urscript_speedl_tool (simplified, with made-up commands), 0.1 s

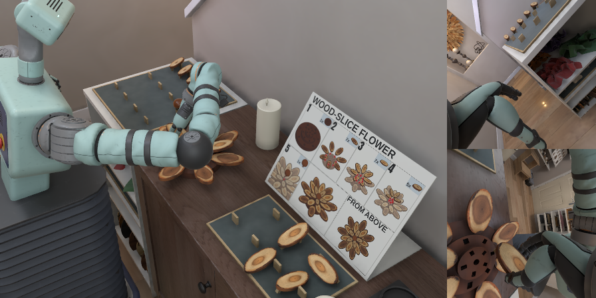R -142 876 1183, -24 90 36, -56 17 -81, 38, tips 12 11 105, 18 62 105, 3 62 105. L -692 1008 1628, 0 100 0, -85 0 -52, 81, tips 13 10 103, 18 -89 104, 3 -90 105. Base. Camera 1816, -1 62 78, 100 1 0

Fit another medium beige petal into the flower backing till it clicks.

right: speedl(in_tool([-0.112, -0.030, 0.060, -0.22, -0.21, -0.59]), a=5)
right: rq_move(179)
right: set_thumb([0.000, 0.000, 0.000])
right: set_index([0.000, 0.000, 0.000])
right: set_middle([0.000, 0.000, 0.000])
left: speedl(in_tool([0.000, 0.000, 0.000, 0.00, 0.00, 0.00]), a=5)
left: rq_move(0)
left: set_thumb([0.000, 0.000, 0.000])
left: set_index([0.000, 0.000, 0.000])
left: set_middle([0.000, 0.000, 0.000])
set_base([0.000, 0.000, 0.00])
